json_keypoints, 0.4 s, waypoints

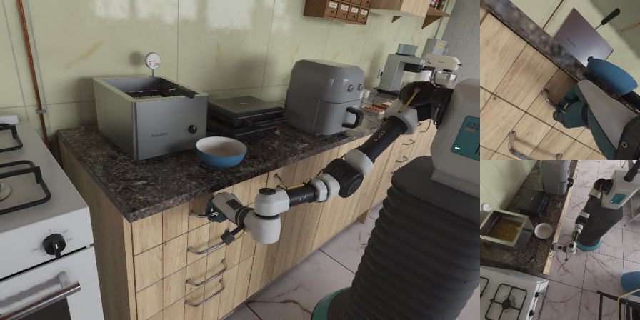R 579 -483 31, 1 -64 -77, 0 -77 64, 0, tips 15 39 125, 16 55 126, 6 44 74, -10 40 66, -21 39 60. Camera 1051 79 577, -65 -63 -43, -73 67 11
{"arm": {"points": [577.6, -405.7, 123.1, 578.6, -475.1, 24.7, 578.5, -490.4, 37.5], "thumb": [15.1, 38.8, 124.6], "index": [16.4, 54.8, 126.3], "middle": [6.1, 43.7, 73.9], "ring": [-9.7, 40.2, 66.1], "little": [-21.1, 39.1, 59.7]}}

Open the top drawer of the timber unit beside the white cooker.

{"arm": {"points": [577.6, -405.9, 122.9, 578.5, -475.1, 24.4, 578.4, -490.5, 37.2], "thumb": [19.7, 71.6, 107.3], "index": [23.6, 19.6, 105.9], "middle": [6.1, 43.7, 70.9], "ring": [-9.7, 40.2, 63.6], "little": [-20.6, 39.1, 56.6]}}
